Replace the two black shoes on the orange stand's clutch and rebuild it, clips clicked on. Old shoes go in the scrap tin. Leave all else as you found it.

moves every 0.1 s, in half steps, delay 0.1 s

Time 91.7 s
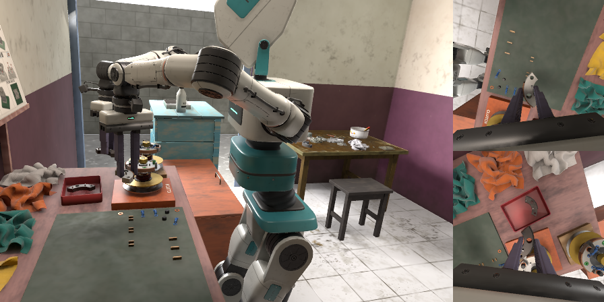C516 R403587525496600497521503598027e451509587 L438584468500600500422499437028e495508419

R439526484501462506500
R446532487501462506500
R452538488499462506500
R461546490501462506500
R468552493501464506500
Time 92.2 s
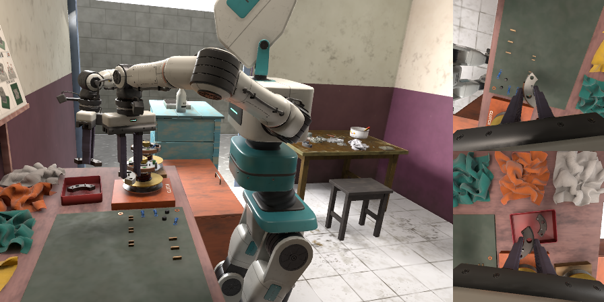C516 R388596521493600496485503599027e448522576 L439585469500600500421500438028e494508419

R476560493501464506500
R483564495501464506500
R491554498501472504500
R496540499500480502500
R498520500
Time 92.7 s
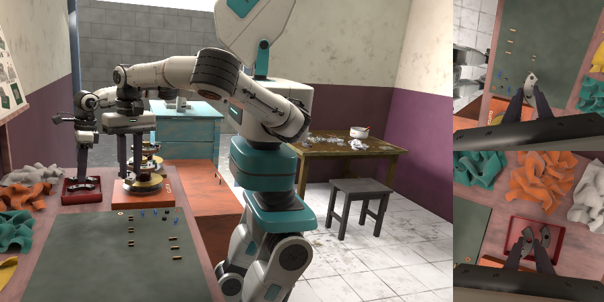C516 R383612520490599495456500590027e447533571 L439585469500600500421500438028e494508419

hold
hold
hold
R497512496500502502500
R494528491499502504500
R496540493
